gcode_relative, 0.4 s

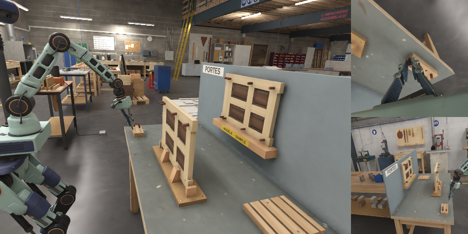R 573 140 118, 30 6 -95, -78 59 -20, 12. Base. Camera 463 -1147 564, 30 91 -30, 95 -30 4

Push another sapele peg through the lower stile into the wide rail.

G91 G1 X-1.9 Y-106.0 Z-1.4 A-5.9 B-15.7 C10.0 S0.0
